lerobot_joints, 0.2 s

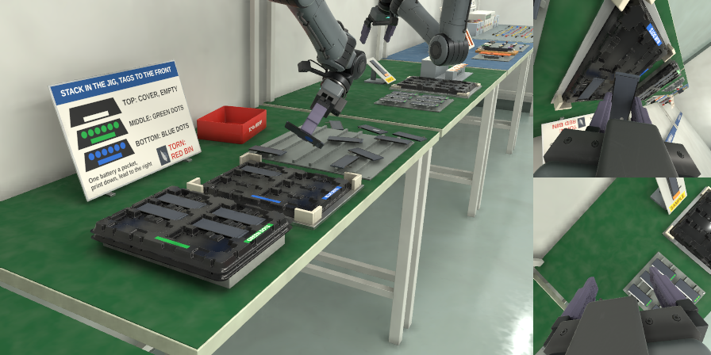R joints -2 0 28 124 2 -94 -2, 427 -458 228, 41 -23 -88, -46 -89 2, 94. L joints -10 74 -71 135 -3 -108 -59, 91 416 119, 5 73 -68, -61 56 56, 37. Torso joints 549. Base. Camera -656 1433 481, 61 -71 -36, -76 -65 1
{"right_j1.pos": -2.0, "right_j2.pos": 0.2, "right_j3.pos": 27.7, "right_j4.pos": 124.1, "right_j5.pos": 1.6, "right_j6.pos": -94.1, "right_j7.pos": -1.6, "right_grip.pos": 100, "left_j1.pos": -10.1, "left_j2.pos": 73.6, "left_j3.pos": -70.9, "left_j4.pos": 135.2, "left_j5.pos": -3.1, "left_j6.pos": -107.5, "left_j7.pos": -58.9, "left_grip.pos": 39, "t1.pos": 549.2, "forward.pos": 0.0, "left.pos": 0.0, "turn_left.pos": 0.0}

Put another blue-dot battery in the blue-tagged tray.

{"right_j1.pos": -2.0, "right_j2.pos": 0.2, "right_j3.pos": 27.6, "right_j4.pos": 124.1, "right_j5.pos": 1.6, "right_j6.pos": -94.1, "right_j7.pos": -1.6, "right_grip.pos": 100, "left_j1.pos": -11.1, "left_j2.pos": 78.0, "left_j3.pos": -74.1, "left_j4.pos": 133.7, "left_j5.pos": -8.5, "left_j6.pos": -107.3, "left_j7.pos": -50.5, "left_grip.pos": 1, "t1.pos": 549.2, "forward.pos": -0.1, "left.pos": 0.0, "turn_left.pos": 0.0}
